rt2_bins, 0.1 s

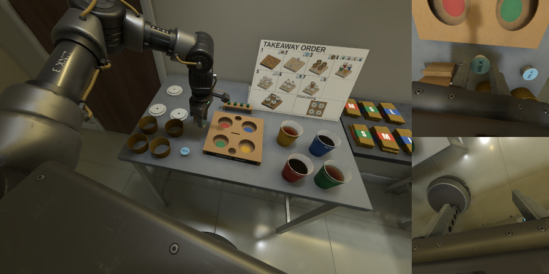R 339 -505 1060, 0 0 -100, 0 -100 0, 110. L 545 224 872, 0 0 -100, -100 0 0, 34. Base. Head 23 53. Camera 119 29 1378, 56 24 -80, 39 -92 0

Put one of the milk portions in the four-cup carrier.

0 128 128 128 128 128 128 0 131 125 142 128 128 131 184 128 128 128 128 128
